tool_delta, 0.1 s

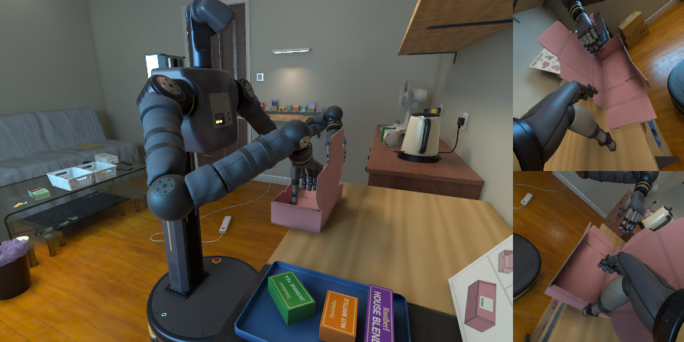R 129 304 727, 2 100 3, 47 -4 88, 88, tips 14 -5 125, 21 99 125, 4 98 126, -12 99 122, -28 99 105. L 293 298 1011, 2 99 -15, 23 15 96, 96, tips 15 13 123, 21 -106 124, 4 -107 125, -12 -107 121, -28 -103 103. Base. Camera 1154, 0 31 95, 100 1 0

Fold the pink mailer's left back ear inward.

R498506500500500500499t500501500i500500500m500500500r500500500l500500500 L500499500499500500499t500499500i500499500m500500500r500500500l500499499 B500500500
